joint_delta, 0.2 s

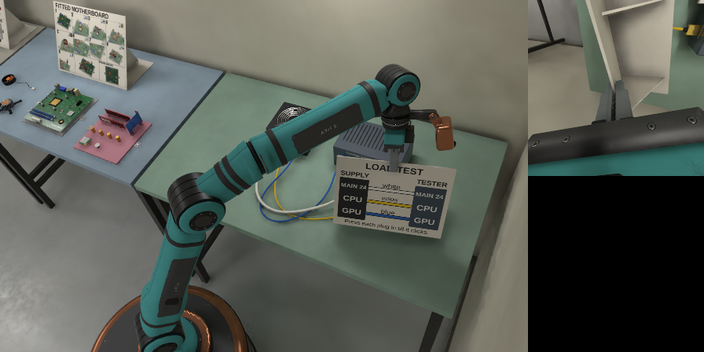R joints 14 23 59 -18 106 31, 805 -249 252, -21 -25 -94, 72 62 -33, 3. Base. Camera 200 -759 1227, 27 57 -78, 80 -58 -15

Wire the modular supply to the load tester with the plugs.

R507475556532500633497 B500500500
